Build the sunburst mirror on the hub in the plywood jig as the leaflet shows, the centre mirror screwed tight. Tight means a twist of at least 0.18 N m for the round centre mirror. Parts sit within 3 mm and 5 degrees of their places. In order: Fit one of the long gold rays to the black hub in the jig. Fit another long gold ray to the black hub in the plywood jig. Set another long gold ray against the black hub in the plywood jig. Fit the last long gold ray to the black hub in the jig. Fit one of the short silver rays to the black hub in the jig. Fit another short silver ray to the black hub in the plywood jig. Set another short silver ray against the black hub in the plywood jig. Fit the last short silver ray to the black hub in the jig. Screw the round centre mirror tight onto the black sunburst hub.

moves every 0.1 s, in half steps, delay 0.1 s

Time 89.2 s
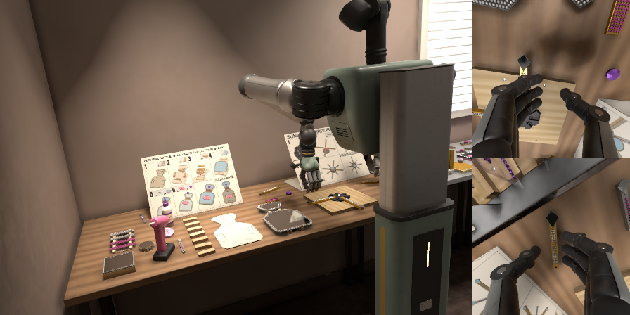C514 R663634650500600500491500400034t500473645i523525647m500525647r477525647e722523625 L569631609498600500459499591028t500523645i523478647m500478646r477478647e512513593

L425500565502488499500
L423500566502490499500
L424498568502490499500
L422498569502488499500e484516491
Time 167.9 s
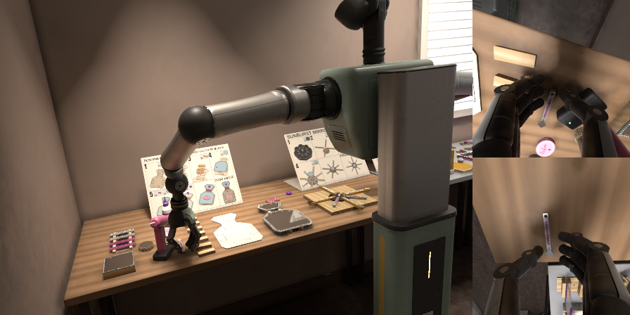C514 R674634615500600500462500592025t500478645i523520647m500520646r477520647e736533590 L440641516497600498415497448021t500520645i523481647m500481647r477481646e474528464

hold
L497502503
L494504508500498500500
L495506510
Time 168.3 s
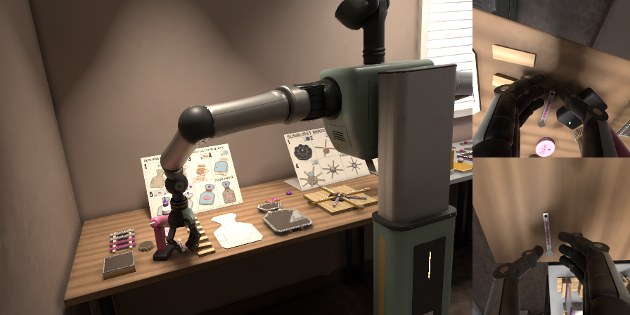C514 R674634615500600500462500592025t500478645i523520647m500520646r477520647e736533590 L440642516497600499415497448021t500520645i523481647m500481647r477481646e474528465

L497506509
L498508507
L499508504i500502500m500502500r500501501
L501508502t500496501i500505500m500506500r500504501
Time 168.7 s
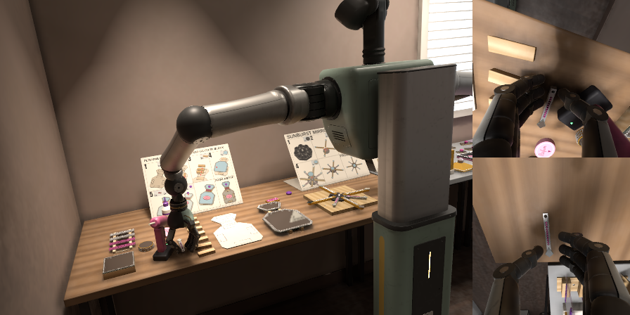C514 R674634615500600500462500592025t500478645i523520647m500520646r477520647e736533590 L439644518497600498415497447021t500520645i523481647m500481647r477481646e472528468

L502504499t500496500r500504500
Lt500496500i500505500m500505500r500505500
Lt500495500i500505500m500505500r500506500
Lt500497500i500501500m500501500r500502500
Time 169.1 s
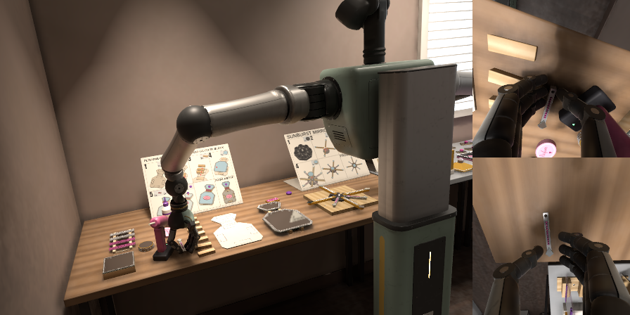C514 R674634615500600500462500592025t500478645i523520647m500520646r477520647e736533590 L439644519497600498415497447013t500517645i523486647m500486647r477486647e472528469

Lt500490496i500505498m500505498r500505498
Lt500481491i500510496m500511496r500510496
L499502498t500479489i500512495m500513495r500512495
Lt500483491i500508497r500509496
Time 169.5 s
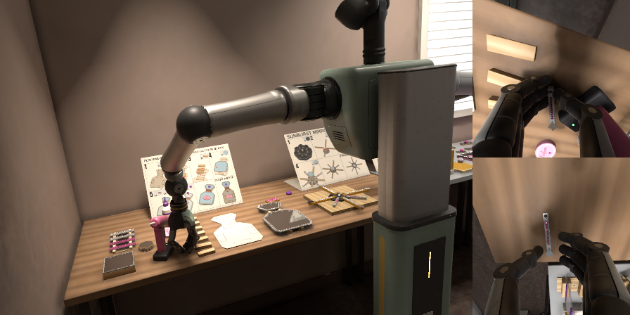C514 R674634615500600500462500592025t500478645i523520647m500520646r477520647e736533590 L439644519497600498415497447005t500511643i523491645m500488646r477490646e472528469

Lt500486493i500503499m500512496r500507497
Lt500488495i500500501r500506498
Lt500489495i500498501m500511496r500505498
hold
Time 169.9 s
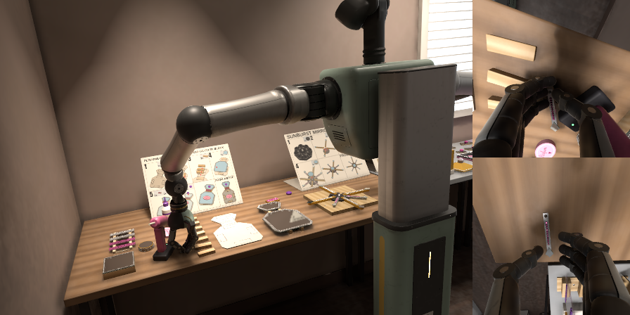C514 R674634615500600500462500592025t500478645i523520647m500520646r477520647e736533590 L439644519497600498415497447004t500510643i523498643m500488646r477491645e471528469

Lt500490496m500510497r500504499
Lt500491497i500498501
L501500497t500492497m500509497
L501498497501502502500r500504498
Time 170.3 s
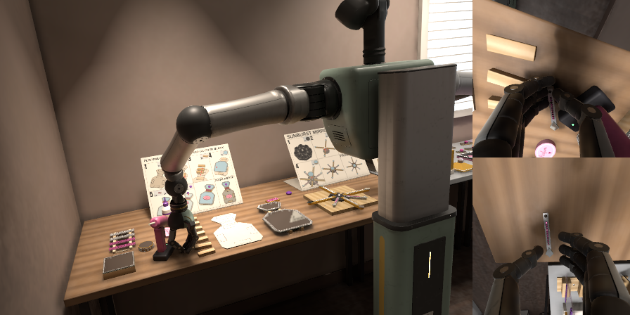C514 R674634615500600500462500592025t500478645i523520647m500520646r477520647e736533590 L439644519497600498415497447005t500510643i523496643m500488646r477491646e471528469

L502498493501508502500t500493497i500498501m500508497r500503499
L505498490500514500500t500494498r500502499
L506498487500518500500t500495498i500498501
L505498484502524499500t500496498m500509496r500501499
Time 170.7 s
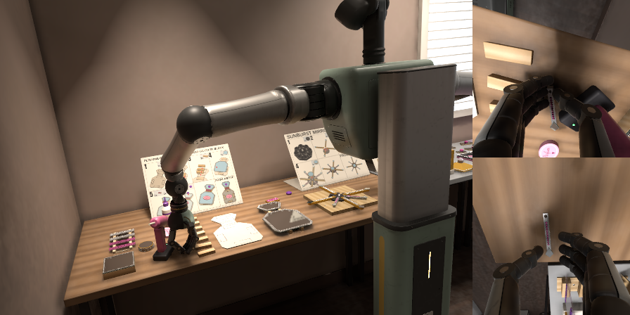C514 R674634615500600500462500592025t500478645i523520647m500520646r477520647e736533590 L439644517497600499412497452005t500511644i523495644m500487647r477491646e472528467

L506498479501528497500m500509497e511502482
L508498474501530497500t500496498i500499500
L509498470501528497500t500494498r500503499
L509498463501524497500t500493498i500501500m500509497
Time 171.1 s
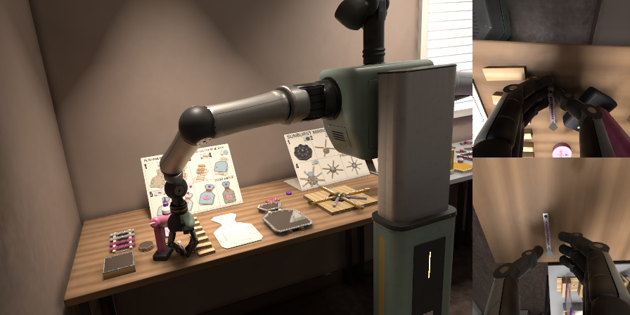C514 R674634615500600500462500592025t500478645i523520647m500520646r477520647e736533590 L440644514498600500405498470006t500512644i523493645m500488647r477490646e474528464

L509498459501514497500t500492497
L510500454m500510496
L511500456t500494497
L509498459t500495498m500508497e520500472
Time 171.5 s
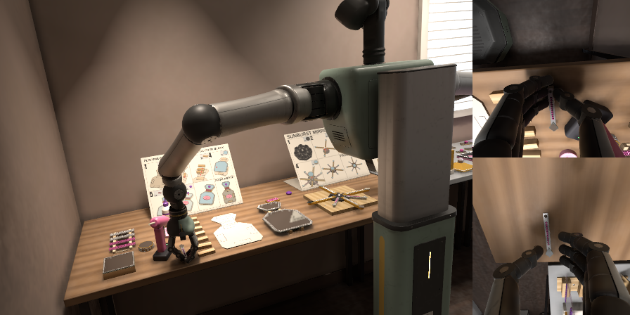C514 R674634615500600500462500592025t500478645i523520647m500520646r477520647e736533590 L442644504500600500402500481005t500511644i523494645m500488647r477491646e478527458

L508498468i500499500e516500478
L506500479t500497499m500506498r500501500e512498485
L502500489t500499499m500502499e504500494
L501498496t500500499m500499500r500499500e503502497
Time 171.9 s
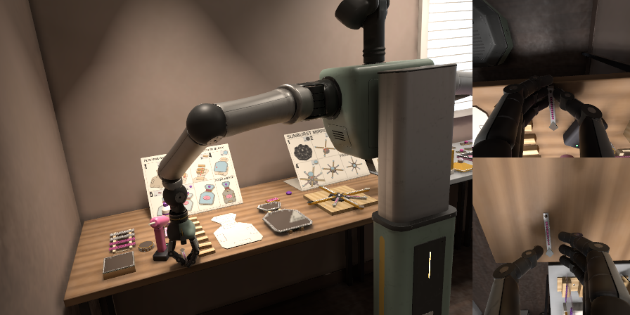C514 R674634615500600500462500592025t500478645i523520647m500520646r477520647e736532590 L443644498500600501402500481006t500512644i523494645m500488647r477490646e481526453

Lt500501500
Li500499500m500499500r500499500
Lt500501500m500499500r500499500
Lt500503500i500496500m500497500r500497500
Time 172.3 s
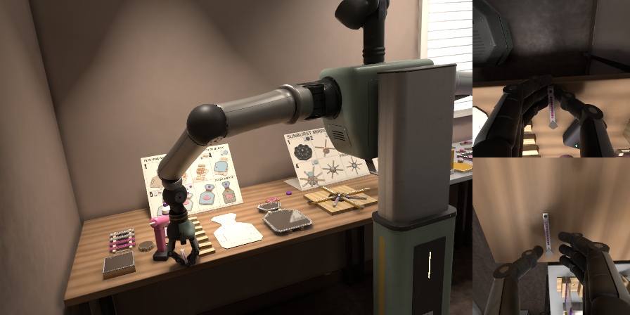C514 R674634615500600500462500592025t500478645i523520647m500520646r477520647e736532590 L443644498500600500402500481008t500513644i523493645m500487647r477489646e481527453

Lt500508500i500490501m500493500r500493500
Lt500508500i500489501m500492499r500492500
Lt500506501i500491502m500495500
Li500494501m500498500r500496501
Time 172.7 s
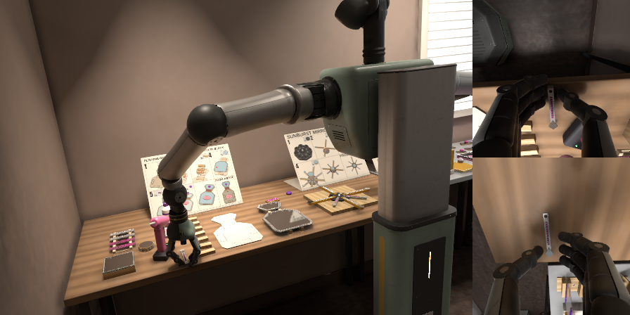C514 R674634615500600500462500592025t500478645i523520647m500520646r477520647e736532590 L443644498500600500402500481021t500519644i523484646m500480646r477483646e481527453

hold
Lt500501500
Lt500501500r500499500
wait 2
L502496499t500501500
L502486499
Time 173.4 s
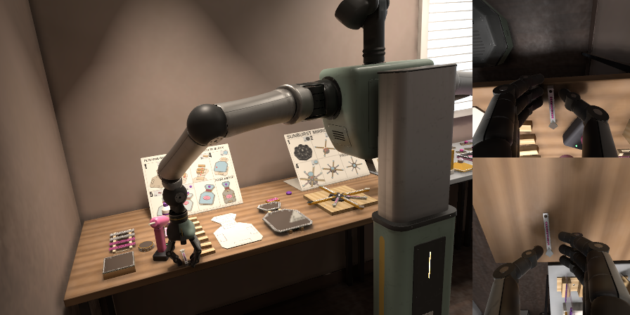C514 R674634615500600500462500592025t500478645i523520647m500520646r477520647e736532590 L443644498500600500402500481025t500522645i523480647m500479647r477480647e481527453

L499478503500498500500
L495478516500492500500
L490482533500484500500
L486488541500480500500
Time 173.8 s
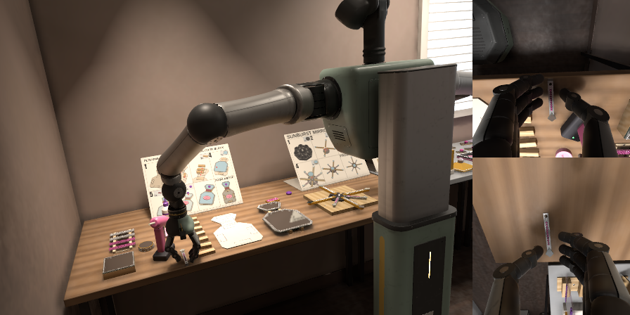C514 R674634615500600500462500592025t500478645i523520647m500520646r477520647e736532590 L442640500500600501403500477025t500522645i523480647m500479647r477479647e481526452

L486492541500478500500
L491494528500484500500
L495496516500490500500
L500498506
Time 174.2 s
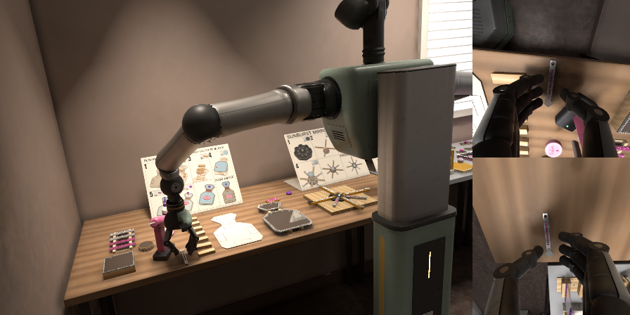C514 R674634616500600500462500592025t500478645i523520647m500520646r477520647e736532590 L440639507500600500406500465025t500522645i523480647m500479647r477479647e478527458

hold
hold
hold
L501504504500504500500
L501512508500506500500
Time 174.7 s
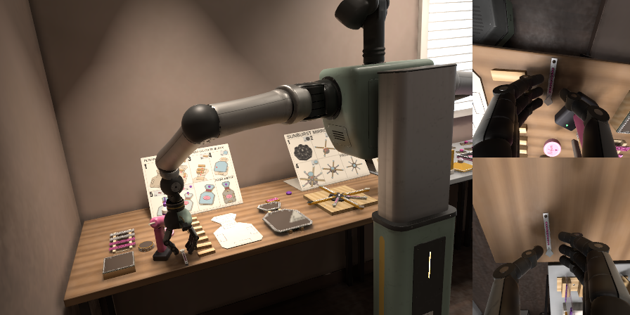C514 R674634615500600500462500592025t500478645i523520647m500520646r477520647e736532590 L440639508500600500407500463025t500522645i523480647m500479647r477479647e477527459

L503518508498506501500
L503520503498504501500t500498500i500502500m500502500r500502500
L501518504500504500500t500495500i500505500m500505500r500505500
L503514501m500505500r500505500
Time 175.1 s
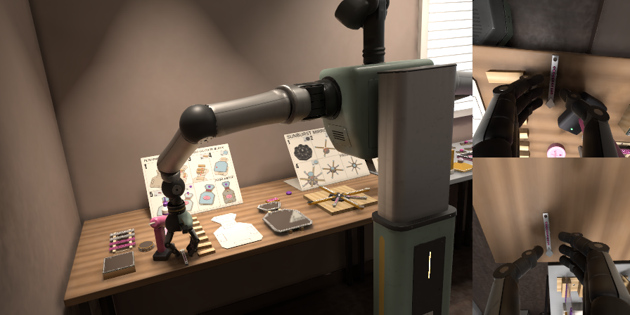C514 R674634615500600500462500592025t500478645i523520647m500520646r477520647e736532590 L440643510500600499406500467025t500522645i523480647m500479647r477480647e475527462

L502508499t500495500i500505500m500505500r500505500
Lt500495500i500505500m500505500r500505500
Li500505500m500505500r500505500
Lt500495500i500505500m500505500r500505500
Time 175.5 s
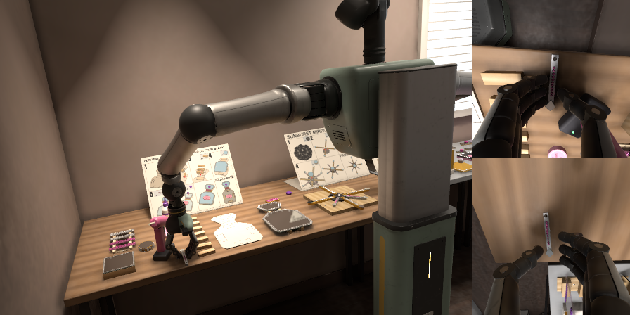C514 R674634615500600500462500592025t500478645i523520647m500520646r477520647e736532590 L439644510499600500405499468015t500518645i523486647m500485647r477485647e474527463

Lt500495500i500505500m500505500r500505500
Lt500495500i500505500m500505500r500505500
Lt500499500i500505500m500505500r500506500
Lt500498499i500501499m500501499r500501499
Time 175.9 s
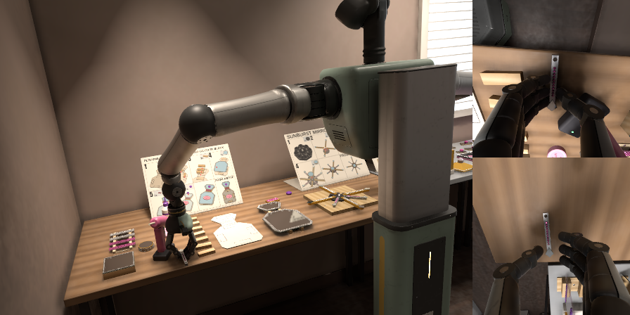C514 R674634615500600500462500592025t500478645i523520647m500520646r477520647e736532590 L439644510499600499405499468008t500516645i523490647m500491647r477490647e474527463

Lt500488495i500505497m500504497r500505497
Lt500478490i500509496m500508496r500509496
Lt500472485i500513494m500512494r500513494
Lt500474486m500512495
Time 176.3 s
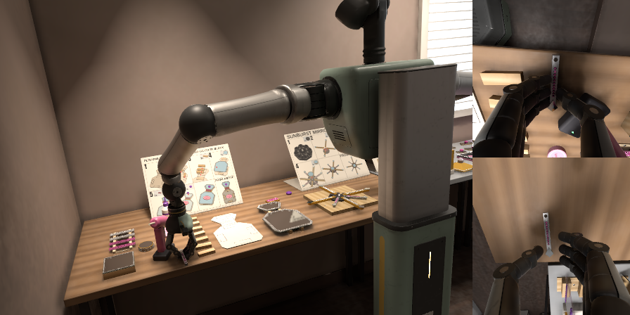C514 R674634615500600500462500592025t500478645i523520647m500520646r477520647e736532590 L439644510499600499405499468005t500515645i523492646m500492646r477492646e474527463

Lt500475487
hold
L504502499
L504492499e506508492
L506478498e509504484
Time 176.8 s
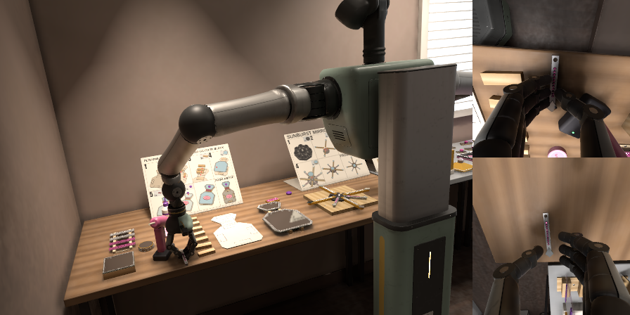C514 R674634615500600500462500592025t500478645i523520647m500520646r477520647e736532590 L440644510500600499405500468004t500514644i523492646m500492646r477492646e474527463

L511458502
L521446506
L529440511500498500500
L539444521500494500500
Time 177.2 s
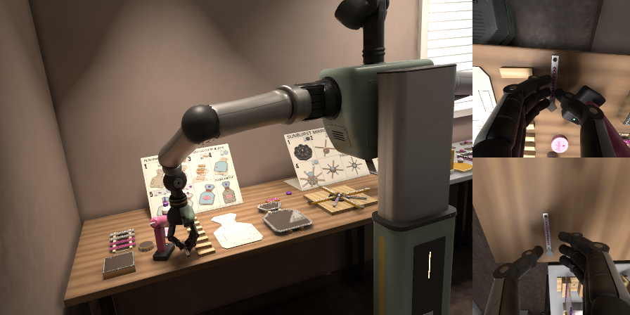C514 R674634615500600500462500592025t500478645i523520647m500520646r477520647e736532590 L443635512500600500405500467004t500514644i523492646m500492646r477492646e477527459

L559466537500490500500
L577488552500488500500e492508513
L586498560500488500500e484510527
L586500560500488500500e479508537
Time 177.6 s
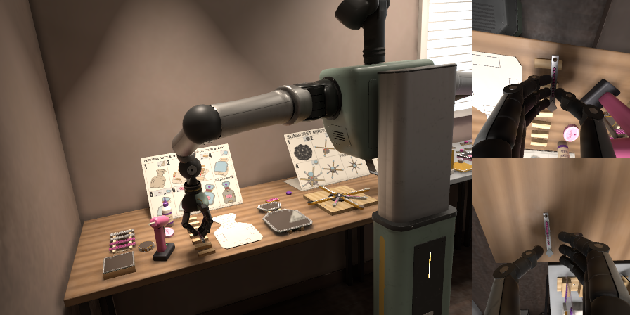C514 R674634615500600500462500592025t500478645i523520647m500520646r477520647e736532590 L456630521500600500408500460004t500514644i523492646m500492646r477492646e478527458

L587500559499486498500
L587500557499486498500
L587500557502486499500
L585500558502486499500
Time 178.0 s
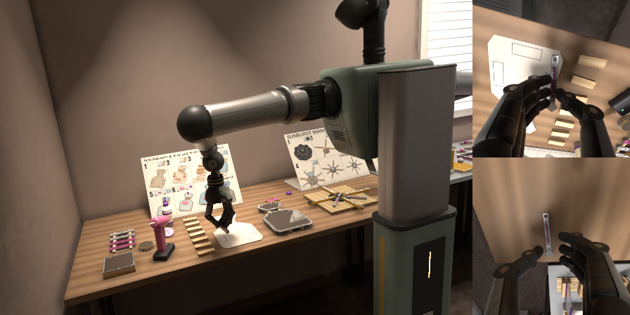C514 R674634615500600500462500592025t500478645i523520647m500520646r477520647e736532590 L474630534499600499413499452004t500514644i523492646m500492646r477492646e472528467

L585498558499486498500
L586498560499486498500
L585500558500486500500
L585500558500488500500e480502616
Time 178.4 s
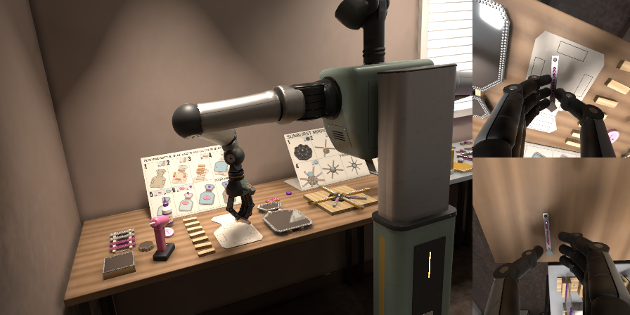C514 R674634616500600500462500592025t500478645i523520647m500520646r477520647e736532590 L493630548500600499418499443004t500514644i523492646m500492646r477492646e466528485

L585500558501486497500e491496623
L583498559502486499500e499502623
L582498557500486500500e509504628
L585500558499486498500t500476488i500514494
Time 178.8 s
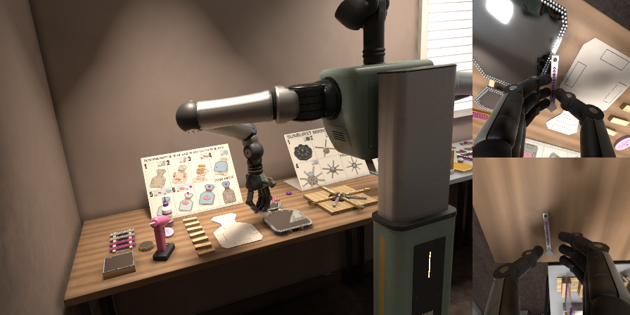C514 R674634616500600500462500592025t500478645i523520647m500520646r477520647e736533590 L511630561500600500424500435004t500514644i523492646m500492646r477492646e463528511

L586500560499486498500
L585500558500486500500
L583500559502486499500
L583500559502488499500e559496611
